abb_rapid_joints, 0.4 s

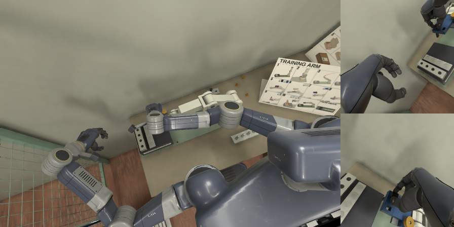R joints -49 84 -59 32 23 -90 73, 466 307 279, 3 0 -100, 100 -2 3, 2, tips 15 34 124, 17 58 126, 7 45 63, -10 43 56, -22 41 51. L joints 90 87 -60 67 103 -92 -46, 405 560 360, 0 -1 -100, -91 42 0, 34, tips 15 -22 124, 24 -71 125, 6 -71 125, -10 -40 66, -21 -39 60. Torso joints 598. Base. Camera 98 245 1065, 41 -3 -91, -34 -93 -13
T_ROB_R: MoveAbsJ [-48.8,84.4,-59.4,31.7,22.7,-90.3,73.5], vmax, fine, tool0;
T_ROB_R: g_MoveTo 2.0;
T_ROB_R: Set_thumb [15.1,34.4,124.1];
T_ROB_R: Set_index [16.9,58.0,125.5];
T_ROB_R: Set_middle [6.7,44.8,63.2];
T_ROB_R: Set_ring [-9.9,42.9,55.8];
T_ROB_R: Set_little [-21.8,41.5,51.0];
T_ROB_L: MoveAbsJ [90.3,86.8,-59.6,66.6,102.8,-91.6,-46.1], vmax, fine, tool0;
T_ROB_L: g_MoveTo 33.6;
T_ROB_L: Set_thumb [15.5,-22.3,124.5];
T_ROB_L: Set_index [23.7,-70.9,125.2];
T_ROB_L: Set_middle [6.1,-71.0,125.0];
T_ROB_L: Set_ring [-9.7,-40.4,66.1];
T_ROB_L: Set_little [-21.0,-39.3,59.6];
Set_torso [598.4];
Set_base [0.0,0.0,0.0];

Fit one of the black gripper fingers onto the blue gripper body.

T_ROB_R: MoveAbsJ [-48.6,84.3,-59.4,32.1,22.7,-90.5,73.6], vmax, fine, tool0;
T_ROB_R: g_MoveTo 7.6;
T_ROB_R: Set_thumb [15.4,29.8,124.3];
T_ROB_R: Set_index [15.7,61.8,125.8];
T_ROB_R: Set_middle [6.6,44.8,63.1];
T_ROB_R: Set_ring [-10.0,42.4,56.0];
T_ROB_R: Set_little [-21.0,40.6,51.7];
T_ROB_L: g_MoveTo 33.9;
T_ROB_L: Set_thumb [15.3,-22.2,124.1];
T_ROB_L: Set_middle [6.1,-70.5,124.9];
T_ROB_L: Set_ring [-9.8,-40.4,66.1];
T_ROB_L: Set_little [-20.8,-39.3,59.7];
Set_base [0.0,0.1,0.0];
